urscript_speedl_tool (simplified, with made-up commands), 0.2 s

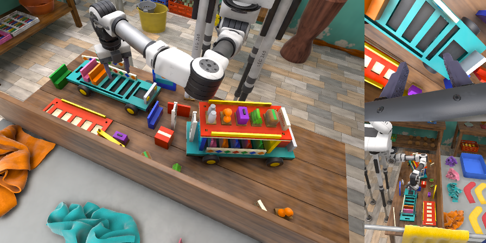R -212 550 602, 0 100 -1, 87 0 49, 60. Base. Camera 721, 5 82 57, 100 -6 0

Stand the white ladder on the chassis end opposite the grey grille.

speedl(in_tool([-0.127, 0.067, -0.009, -0.01, 0.04, -0.70]), a=5)
rq_move(116)
set_base([0.000, 0.000, 0.00])
